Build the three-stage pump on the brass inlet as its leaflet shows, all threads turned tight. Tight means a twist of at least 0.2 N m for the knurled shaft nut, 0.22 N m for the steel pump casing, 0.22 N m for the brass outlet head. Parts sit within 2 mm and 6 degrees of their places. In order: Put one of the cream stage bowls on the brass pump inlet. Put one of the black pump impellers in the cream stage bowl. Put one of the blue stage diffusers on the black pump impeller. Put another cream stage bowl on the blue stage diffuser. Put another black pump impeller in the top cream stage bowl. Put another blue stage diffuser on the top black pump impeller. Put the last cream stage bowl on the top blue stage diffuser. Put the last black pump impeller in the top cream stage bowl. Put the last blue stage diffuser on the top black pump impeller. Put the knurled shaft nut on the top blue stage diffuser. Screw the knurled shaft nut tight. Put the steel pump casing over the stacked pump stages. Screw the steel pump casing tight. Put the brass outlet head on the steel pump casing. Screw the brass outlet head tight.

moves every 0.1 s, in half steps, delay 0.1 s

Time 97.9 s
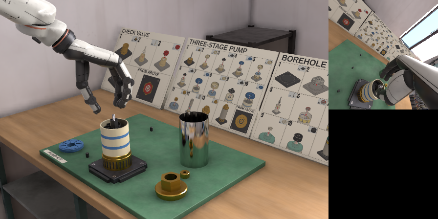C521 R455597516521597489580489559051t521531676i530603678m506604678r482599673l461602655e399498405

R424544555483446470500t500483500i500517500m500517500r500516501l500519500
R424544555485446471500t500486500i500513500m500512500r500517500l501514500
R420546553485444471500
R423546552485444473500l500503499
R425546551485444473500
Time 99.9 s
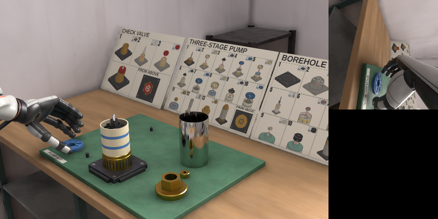C521 R420639543569572510493493599089t521511676i530621678m506621678r482622673l461626655e391509440

hold
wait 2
Rt501507500i500494500m500495500r500495500l500494500
Rt501512500i500488500m500489500r500489500l500488500
Rt501513500i500489500m500488500r500489500l500489500
Rt502506500i500498500m500499500r500495500l500496500
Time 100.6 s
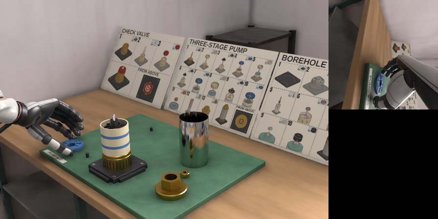C521 R420640543569572510493493600078t520516676i530615678m506616678r482616673l461618655e391510442

Rt502513499i499495499m500501499r500498500l500499500
Rt502521498i499490499m500499499
Rt502521498i499488499
Rt502520497i500483499m500495500r500497500l500498500
Rt502519497i500481498m500495500r500496500l500496500
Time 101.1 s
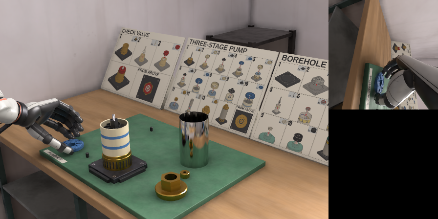C521 R420640543569572510493493599068t520524676i530616678m506610677r482610673l461613655e391510442

Rt502519497
Ri499480498r500498500
Rt503518497i499481498l500499500
R501492498t503517497i499484498
R501478498t502515498m500501500
R501450498t502514498i499485498
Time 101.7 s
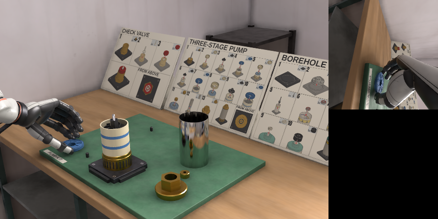C521 R420640543569572510493493599065t520525676i530616678m506606677r482606673l461609655e391510441

R501422498t502513499i499485499
R510402491500504500500i499486499
R523394479499506502500i499484498
R544400463499510502500t501513498m500501500
R565418445500516500500i499485498
